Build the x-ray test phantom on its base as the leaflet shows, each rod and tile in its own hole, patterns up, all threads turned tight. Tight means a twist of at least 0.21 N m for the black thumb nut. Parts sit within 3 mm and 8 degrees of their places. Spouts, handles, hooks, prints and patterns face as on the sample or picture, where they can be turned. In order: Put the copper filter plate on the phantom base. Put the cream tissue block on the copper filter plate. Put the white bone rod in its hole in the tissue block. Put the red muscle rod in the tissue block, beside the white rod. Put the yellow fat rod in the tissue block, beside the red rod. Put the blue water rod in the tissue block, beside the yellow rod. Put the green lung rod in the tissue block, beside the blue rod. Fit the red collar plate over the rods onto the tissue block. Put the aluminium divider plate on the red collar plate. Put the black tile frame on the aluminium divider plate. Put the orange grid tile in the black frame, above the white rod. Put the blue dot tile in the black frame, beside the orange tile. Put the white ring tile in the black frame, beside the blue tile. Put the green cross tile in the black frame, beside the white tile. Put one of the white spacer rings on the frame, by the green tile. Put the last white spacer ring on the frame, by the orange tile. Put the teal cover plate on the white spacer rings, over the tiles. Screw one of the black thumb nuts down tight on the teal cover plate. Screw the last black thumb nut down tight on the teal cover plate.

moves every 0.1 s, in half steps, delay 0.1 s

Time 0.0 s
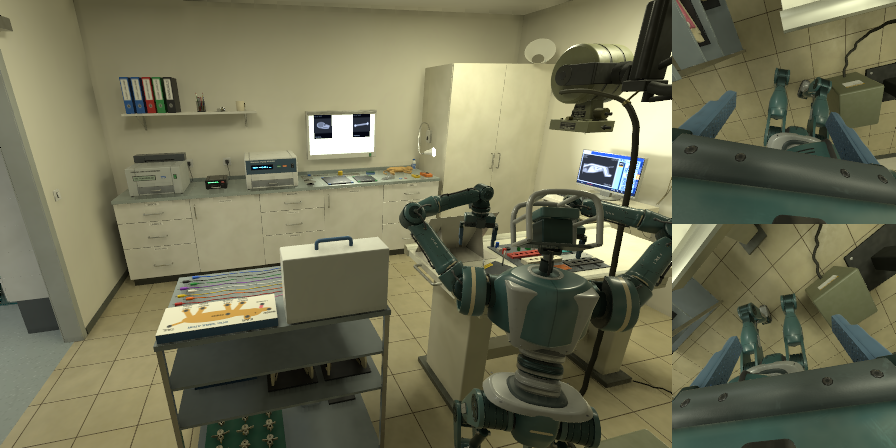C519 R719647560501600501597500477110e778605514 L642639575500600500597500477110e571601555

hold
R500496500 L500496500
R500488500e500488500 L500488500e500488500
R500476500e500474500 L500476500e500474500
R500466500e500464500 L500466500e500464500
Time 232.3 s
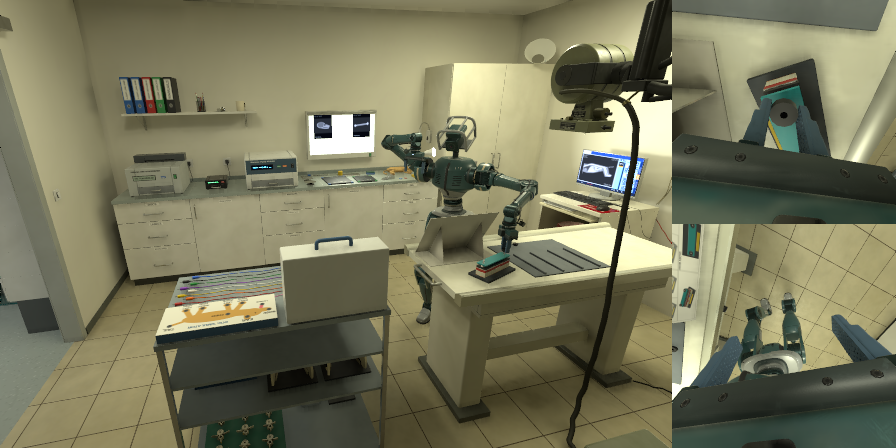C519 R627613809499600500423500564110e594572875 L722691673499600500507500400031e772621728

L500512500
L500512500
L500508500
L500500500
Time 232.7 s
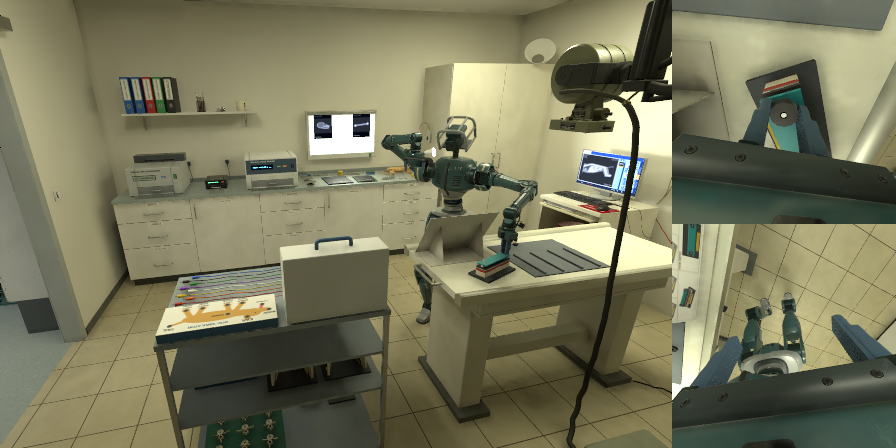C519 R627613809499600500423500564110e594572875 L722693673499600500507500400031e772622728

hold
hold
hold
hold
hold
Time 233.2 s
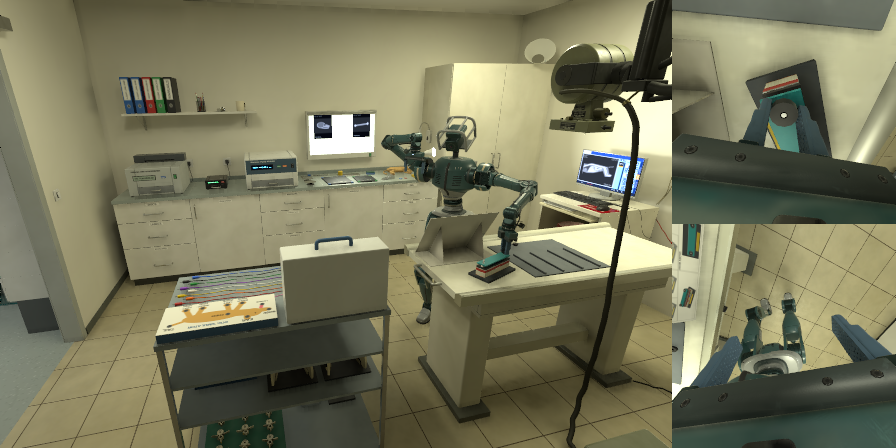C519 R627613809499600500423500564110e594572875 L722693673499600500507500400031e772622728

L500500500500550500500
L500500500500600500500
L500500500500616500500
L500500500500616500500e500498500
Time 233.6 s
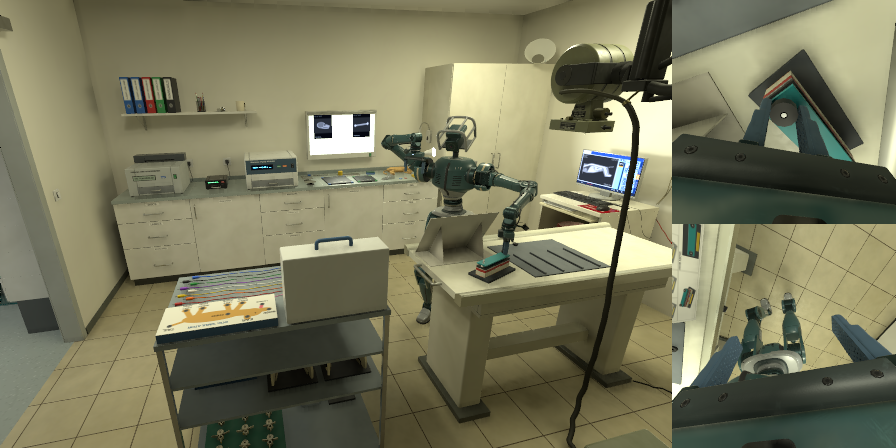C519 R627613809499600500423500564110e594572875 L722693673499600500451500413031e772622728

L500500500498616501500
L500500500498618501500
L500500500498618501500
L500500500498618501500e503498501
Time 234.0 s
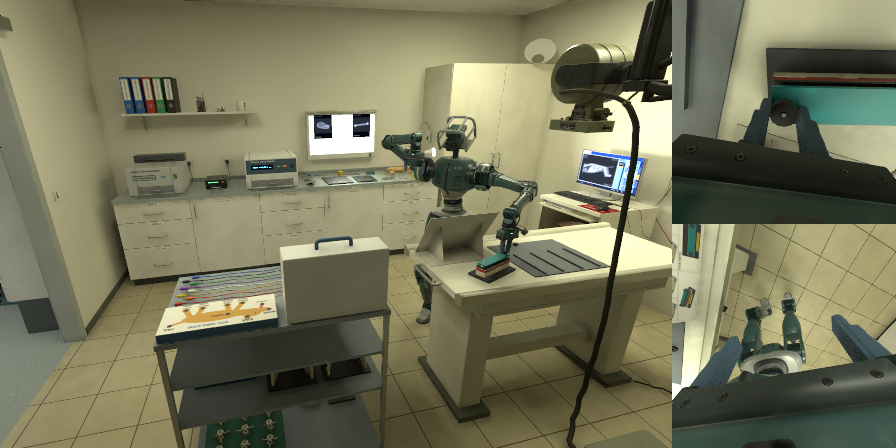C519 R627613809499600500423500564110e594572875 L722694673499600500401499483031e772623728

L500500500498618501500
L500500500500618500500
L500500500500618500500
L500500500500618500500e500496500
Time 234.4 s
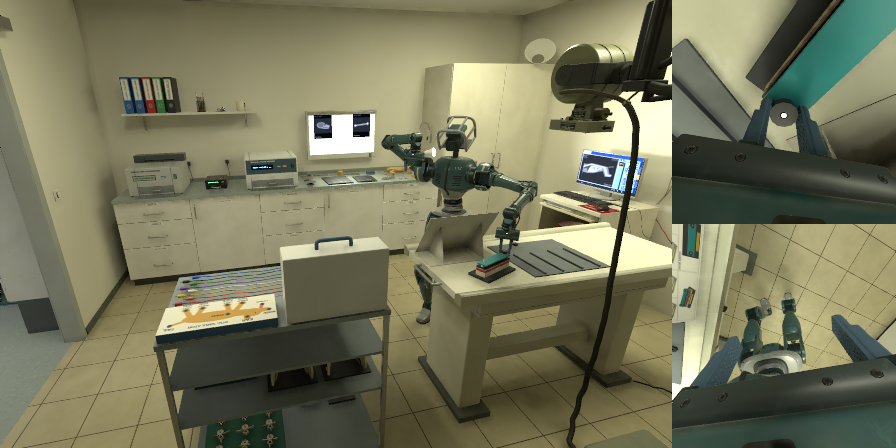C519 R627613809499600500423500564110e594572875 L722694673499600500425500566031e772623728

L500500500500618500500
L500500500500618500500
L500500500500618500500
L500500500500618500500
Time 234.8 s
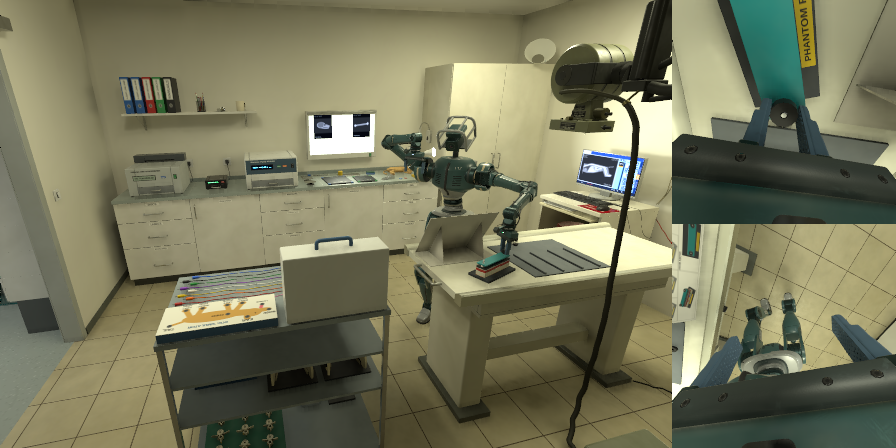C519 R627613809499600500423500564110e594572875 L722694673499600500505500600031e772623728

L500500500500618500500e500496500
L502500499500618500500
L502500499500618500500
L502500499500618500500
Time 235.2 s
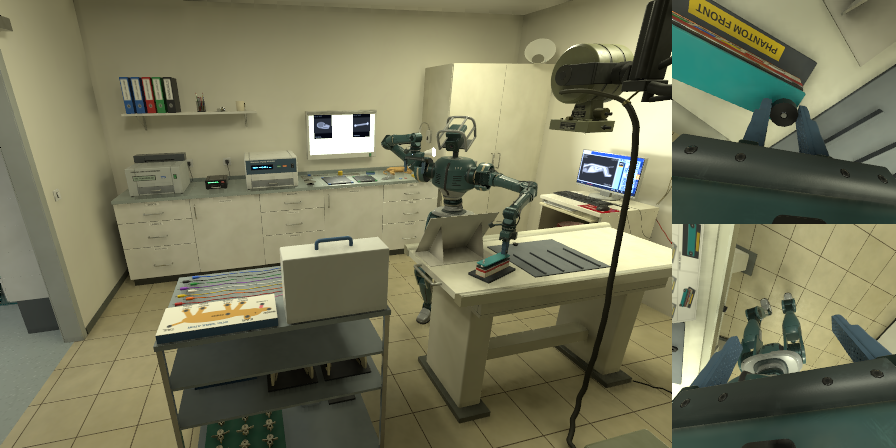C519 R627613809499600500423500564110e594572875 L722694673499600500581501559031e772623728

L502500499500618500500e500496500
L502500499500616500500
L502500499500616500500
L502500499500610500510
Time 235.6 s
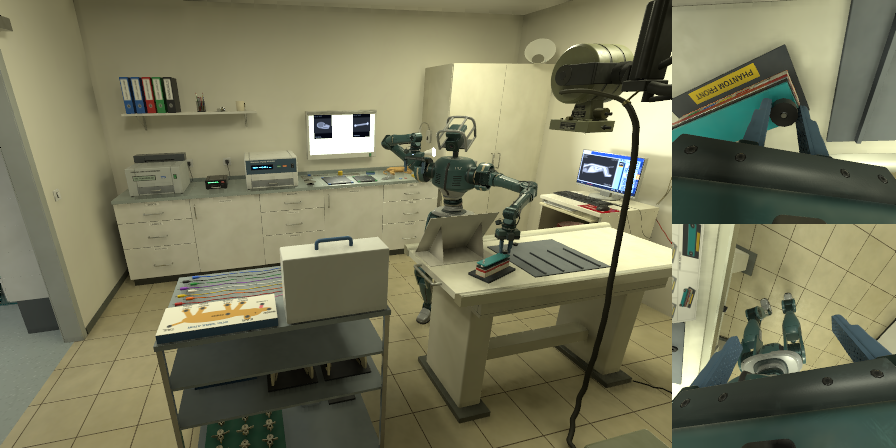C519 R627613809499600500423500564110e594572875 L722694673499600500597501475031e772623728

L502500499500570500507
hold
L498500501500504500500
L498500501500492500500
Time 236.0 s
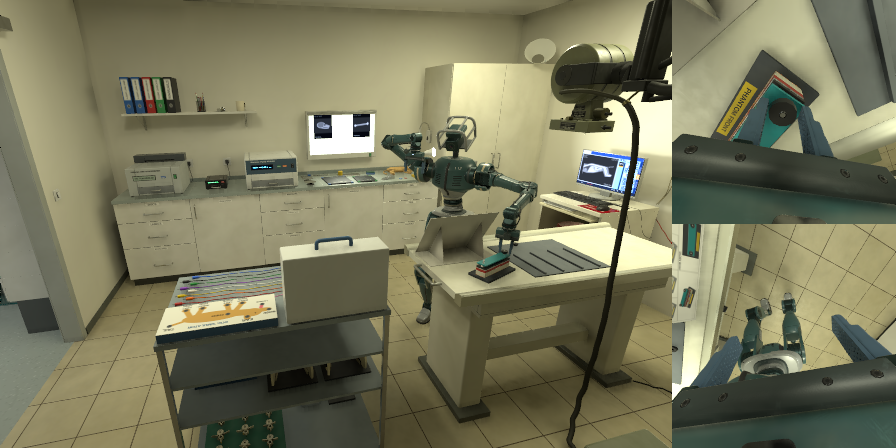C519 R627613809499600500423500564110e594572875 L723694673500600500584500446038e772624728

L500500500500452500500e500494500
L500500500500408500500
L500500500500388500500
L500502500500386500500
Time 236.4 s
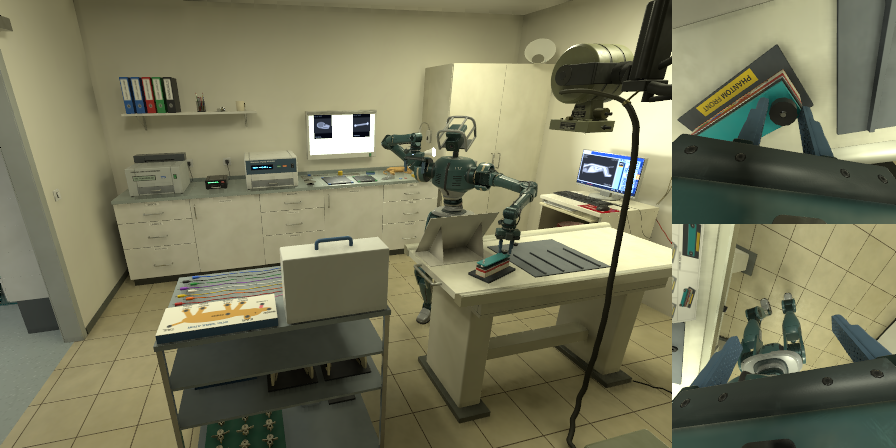C519 R627613809499600500423500564110e594572875 L723694673499600500600501501038e772623728

L500500500500386500500e499496498
L500500500500384500500
L499498498500384500500
L500500500500384500500
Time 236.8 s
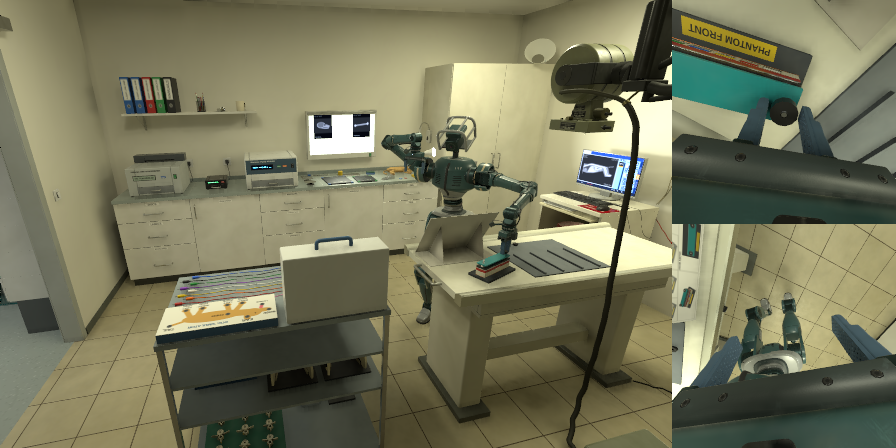C519 R627613809499600500423500564110e594572875 L723694673499600500564501577038e772623728

L500500500500386500500e499492498
L500500500500386500500
L500500500500384500500
L501502502500384500500
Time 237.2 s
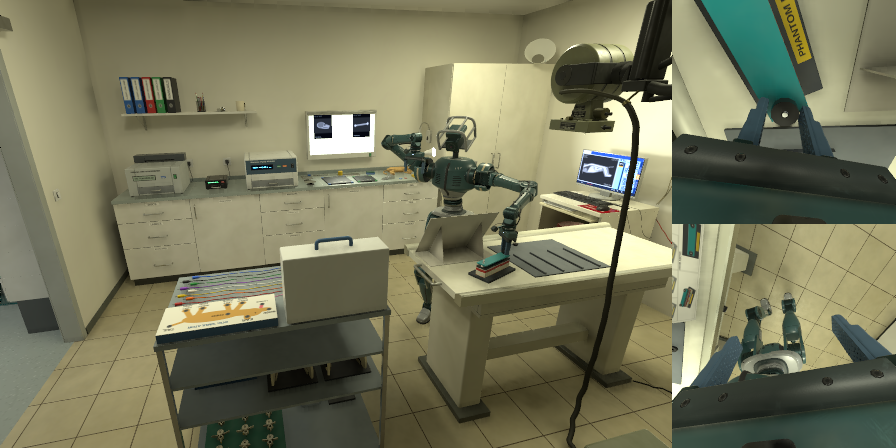C519 R627613809499600500423500564110e594572875 L722694673499600500482500598038e772623728

L500500500500386500500
L500500500501386502500e499494498
L500500500501384502500
L500498500500384500500
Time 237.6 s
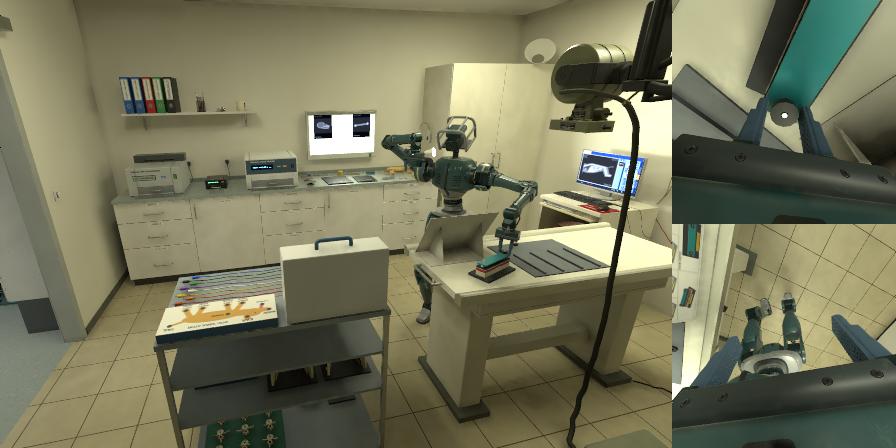C519 R627613809499600500423500564110e594572875 L722694673499600499413499549038e772622728

L500500500502386499500
L500500500500386500500
L500500500500384500500e499494498
L501500502500384500500
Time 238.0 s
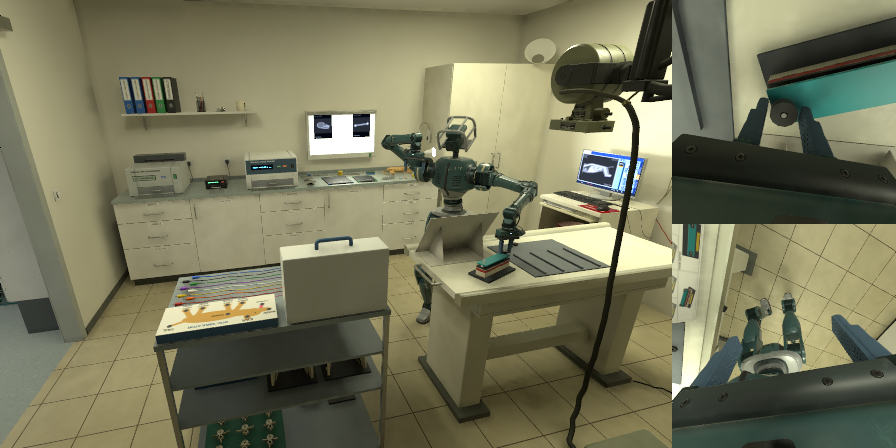C519 R627613809499600500423500564110e594572875 L723694673499600499406499465038e772622728

L500498500500386500500
L500500500500386500500
L500502500500384500500
L500502500500392500490e500494500
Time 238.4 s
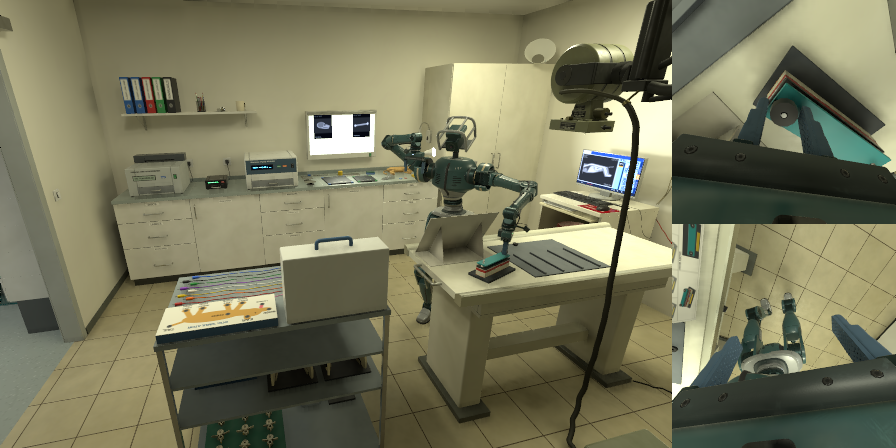C519 R627613809499600500423500564110e594572875 L723694673500600500466500406038e772623728

L500500500500434500500
L500498500500476500500
hold
L500500500500508500500
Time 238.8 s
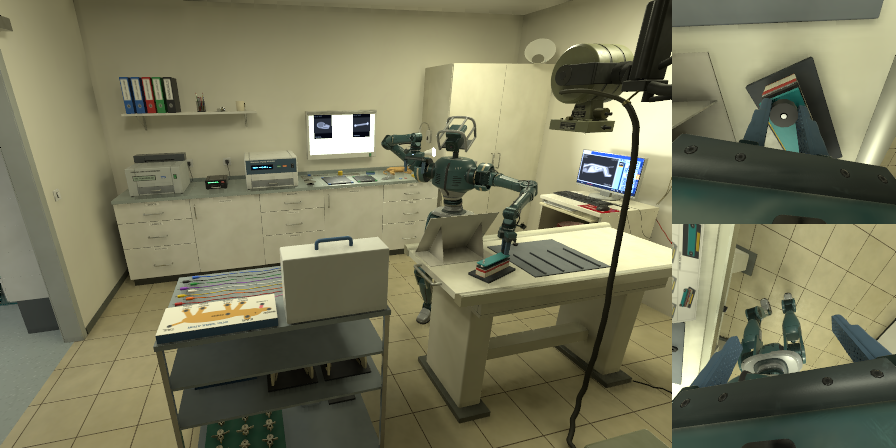C519 R627613809499600500423500564110e594572875 L723694673500600500496500400030e772622728

L500500500500550500497
L500500500500592500497
L500500500500612500497
L500500500500616500500
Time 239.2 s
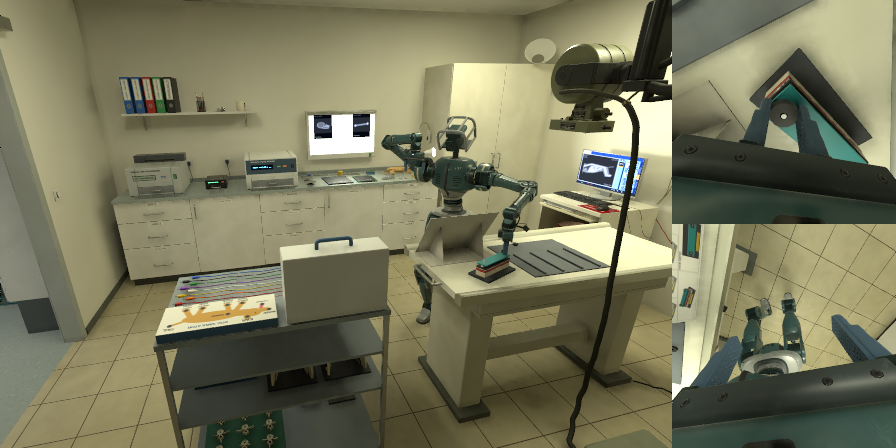C519 R627613809499600500423500564110e594572875 L723694673500600499442499419030e772623728

L500500500500616500500e499494498
L500500500500614500500
L501500502500614500500
L501500502500616500500
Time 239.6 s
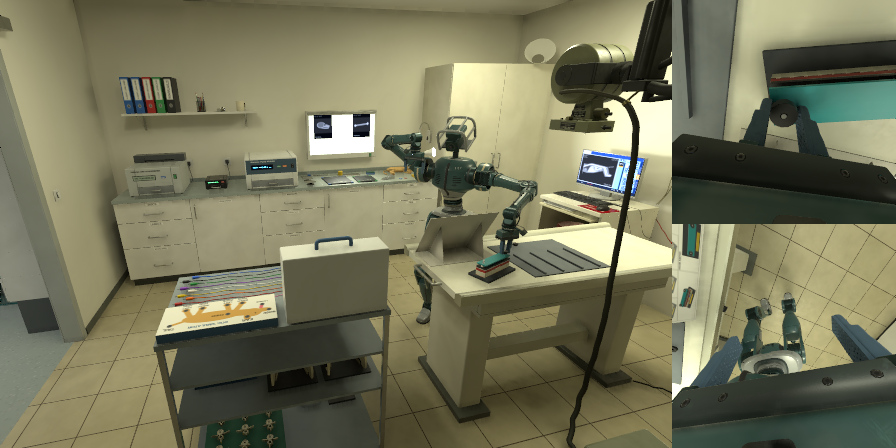C519 R627613809499600500423500564110e594572875 L722694672499600499400499492030e772622728

L501500502500616500500
L501500502500616500500e499496498
L501500502500614500500
L503500501500614500500
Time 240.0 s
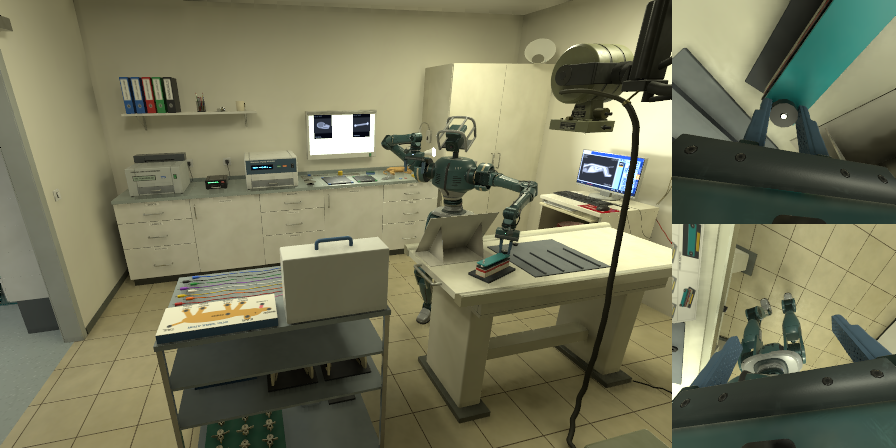C519 R627613809499600500423500564110e594572875 L722694672499600499430499571030e772622728

L503500501500616500500
L503500501499616498500
L503500501499614498500e500496500
L503500501500614500500
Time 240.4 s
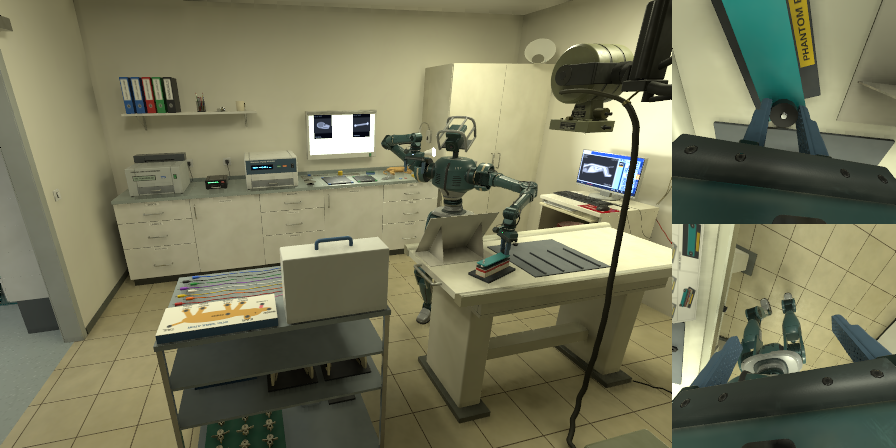C519 R627613809499600500423500564110e594572875 L722694673499600500509500600030e772623728

L503500501500616500500
L503500498499616498500
L503500498499616498500
L503500498498614501500e503496501
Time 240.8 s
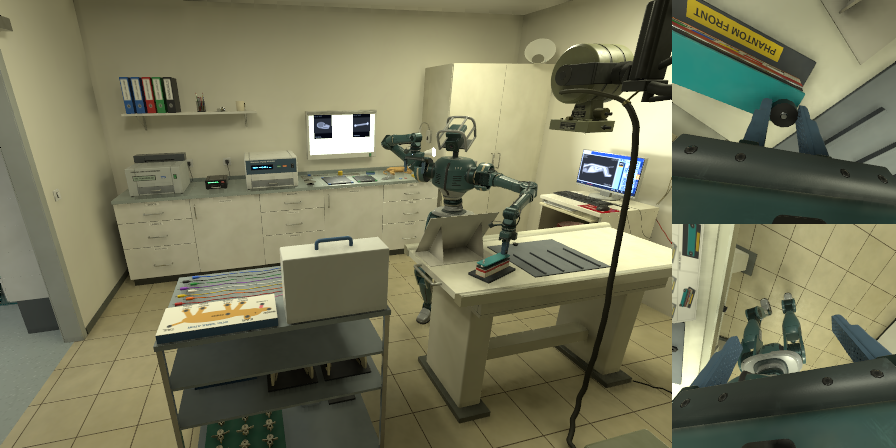C519 R627613809499600500423500564110e594572875 L722694673499600500583500556030e772624728

L502500499498614501500
L502500499499616498500
L501500497499616498500
L501500497498606501500e499496498
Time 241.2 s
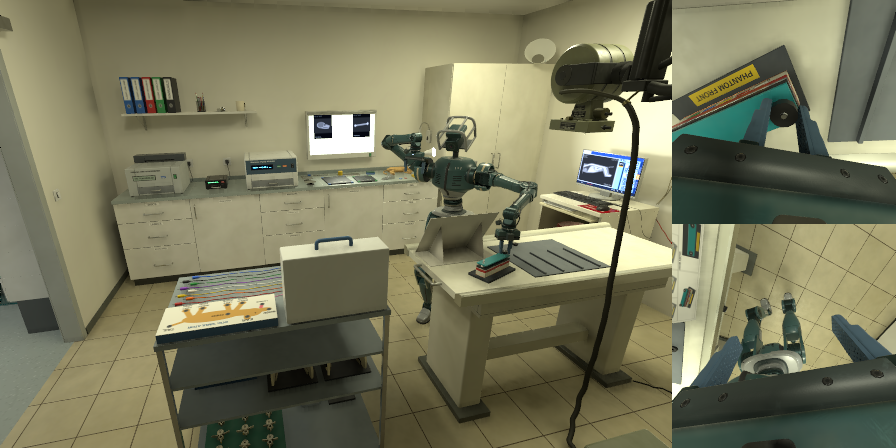C519 R627613809499600500423500564110e594572875 L722694673500600500596501473030e772624728

L501500497498566501500
L501500497500524500500
L501498497500504500500
hold
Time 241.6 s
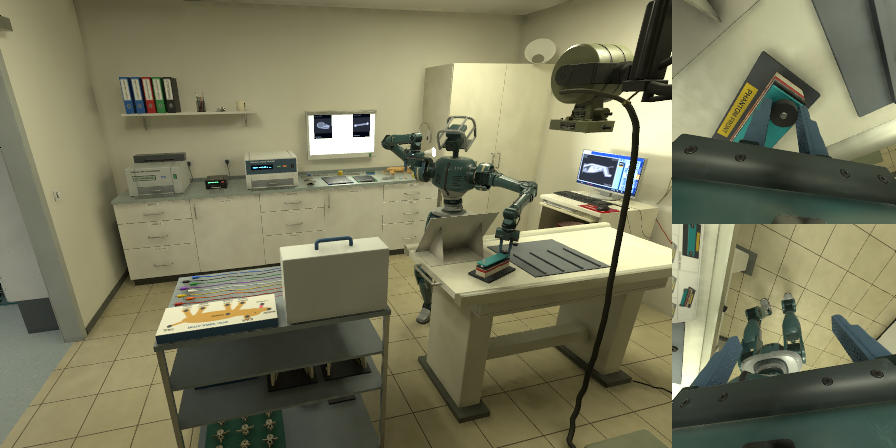C519 R627613809499600500423500564110e594572875 L722694673499600501584501446030e772623728

L501498497498498501507
hold
hold
L498500501500500500500
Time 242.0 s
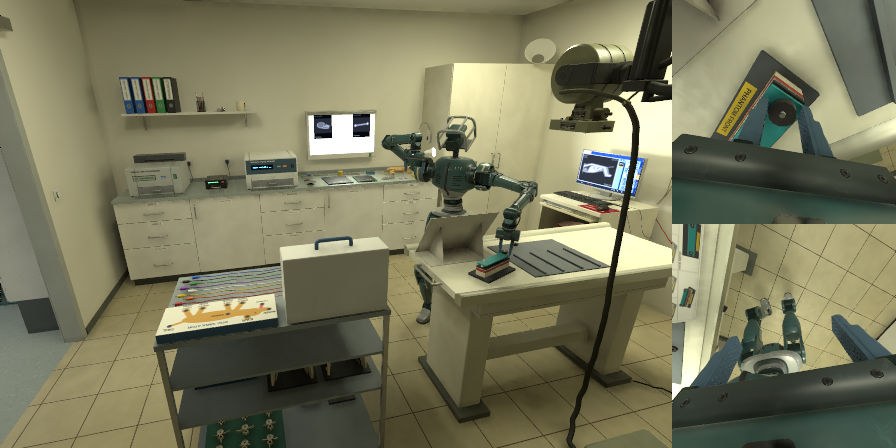C519 R627613809499600500423500564110e594572875 L723694672499600500584501446037e772623728

L498500501500492500500
L498500501500452500500
L500500500500408500500
L500502500500388500500
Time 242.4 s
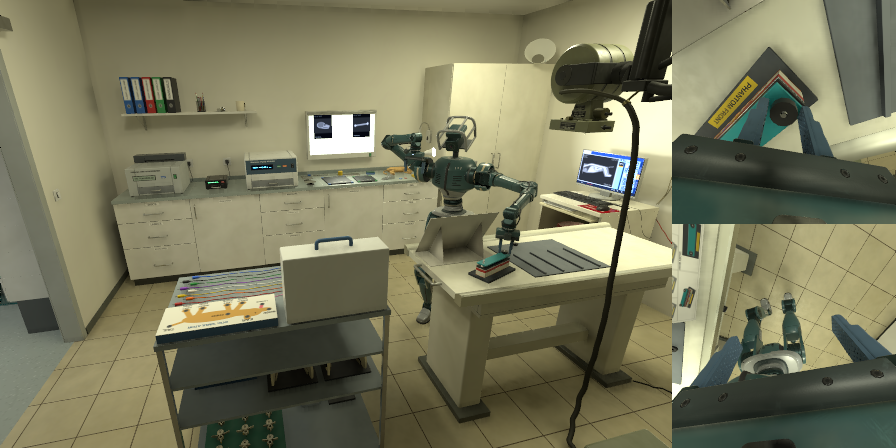C519 R627613809499600500423500564110e594572875 L722694673499600500598501479037e772623728

L500500500502386499500e496496497
L500500500502386499500
L500498500500384500500
L500500500500384500500
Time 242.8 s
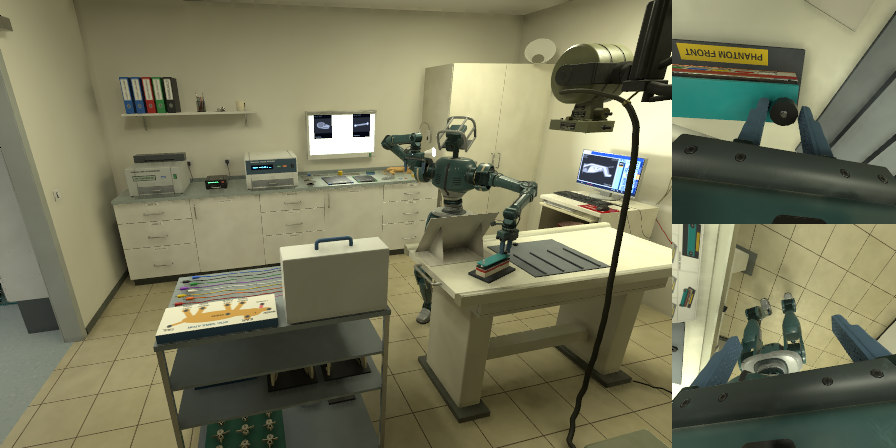C519 R627613809499600500423500564110e594572875 L722694673499600500579501561037e772623728

L500502500500386500500e500496500
L500500500500386500500
L500500500500384500500
L500500500500384500500
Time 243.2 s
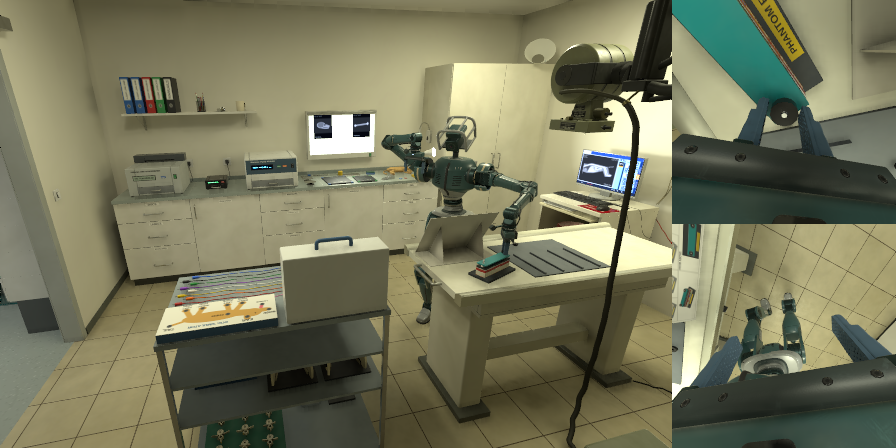C519 R627613809499600500423500564110e594572875 L722694673499600500504500600037e772623728

L500500500500386500500e499494498
L500500500500386500500
L500500500501384502500
L500500500501384502500
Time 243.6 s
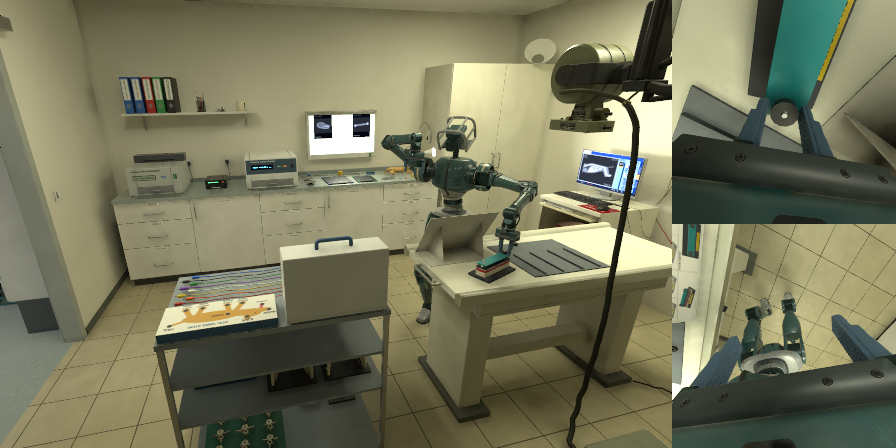C519 R627613809499600500423500564110e594572875 L722694673499600499426500567037e772623728

L502500499502384499500
L500500500502386499500e497494499
L500500500500386500500
L498500501500386500500
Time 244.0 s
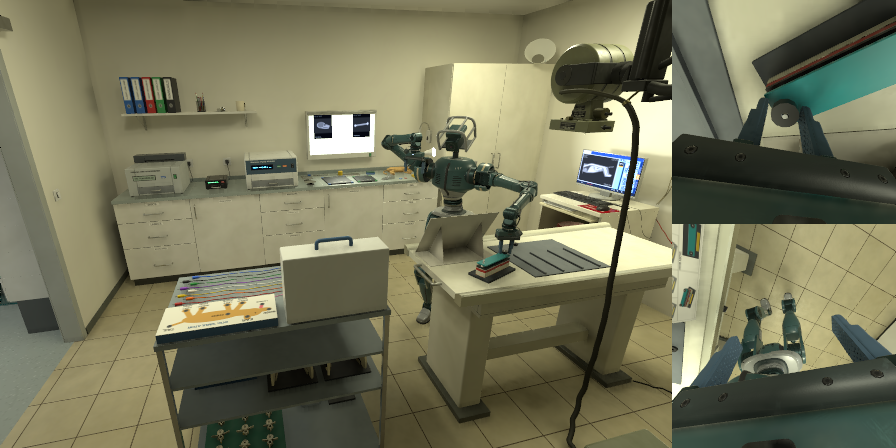C519 R627613809499600500423500564110e594572875 L722694672499600500401499487037e772622728

L501502502500384500500
L500500500500384500500e499494498
L500498500500386500500
L499498498500386500500
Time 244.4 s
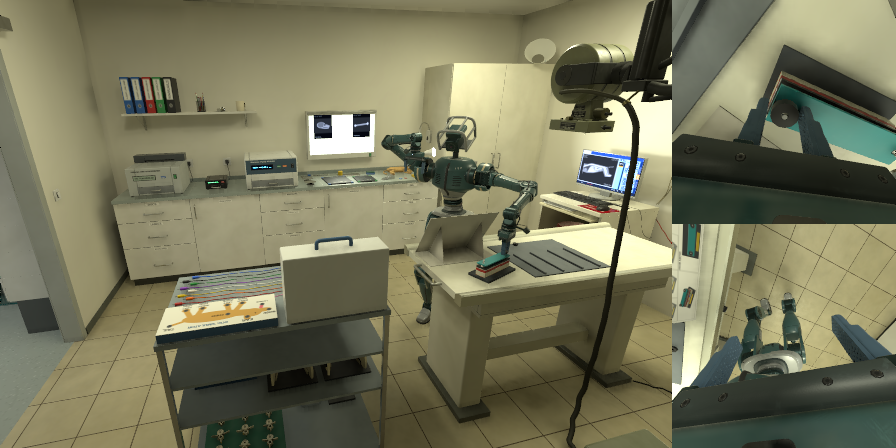C519 R627613809499600500423500564110e594572875 L722694673499600500447499415037e772622728

L500500500500392500490
L500500500500432500500
hold
hold
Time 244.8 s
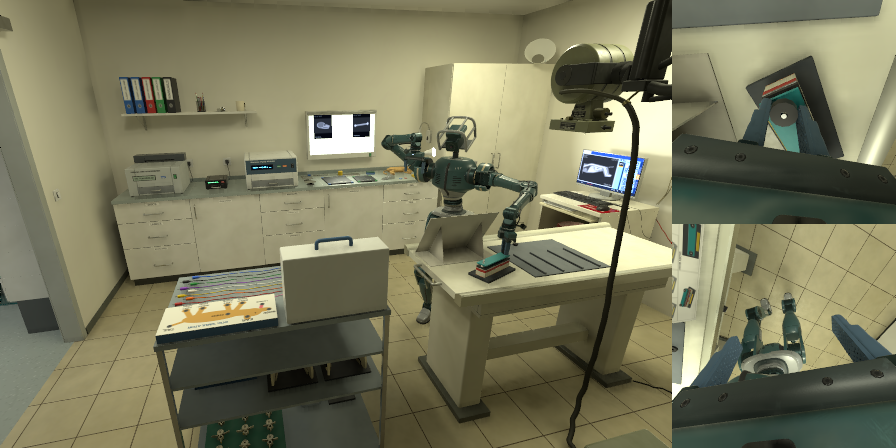C519 R627613809499600500423500564110e594572875 L723694673499600500495500400031e772622728

L500500500500508500500
L500500500500548500496
L500502500500592500500e500496500
L500502500500612500500
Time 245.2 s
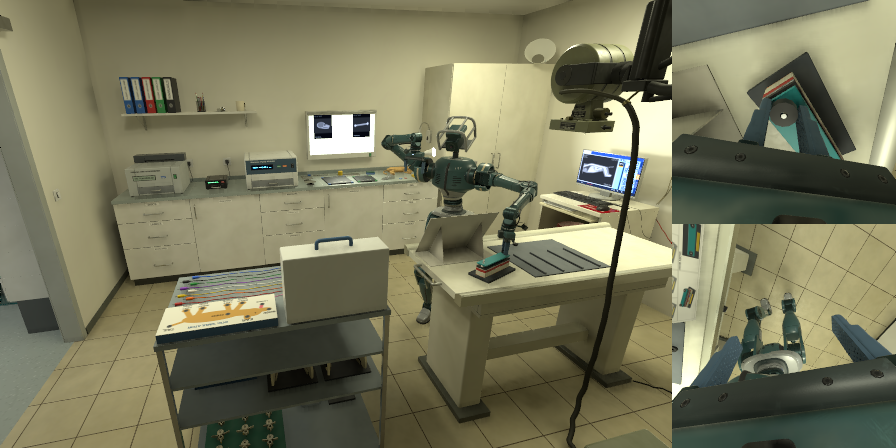C519 R627613809499600500423500564110e594572875 L723694673499600500461500408031e772622728

L500502500500614500500
L500502500500614500500
L500502500500616500500e500498500
L500502500500616500500
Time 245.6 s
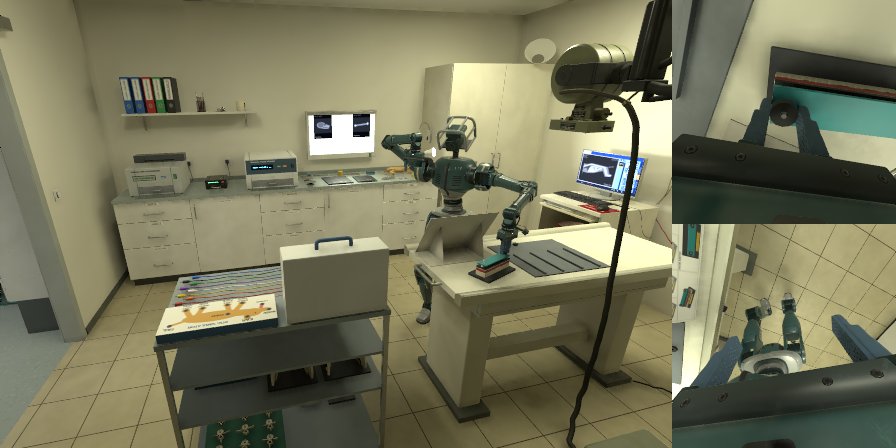C519 R627613809499600500423500564110e594572875 L722694673500600500404499471031e772622728

L501502502500616500500
L501502502500616500500
L501502502500614500500
L501502502500614500500e499496498
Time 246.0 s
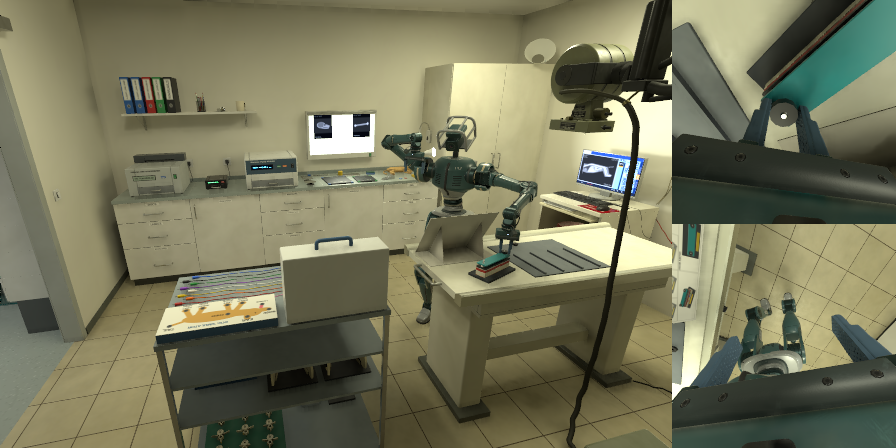C519 R627613809499600500423500564110e594572875 L722694673499600499416500554031e772623728

L503502501500616500500
L503502501500616500500
L503502501500614500500
L503502501500614500500
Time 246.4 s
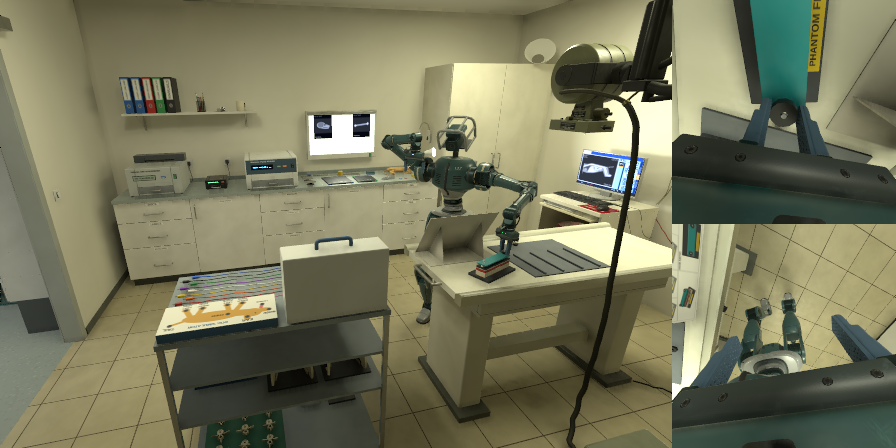C519 R627613809499600500423500564110e594572875 L722694673499600500488500599031e772623728

L503502501500616500500e499496498
L502502499500616500500
L502502499499614498500
L502502499499614498500
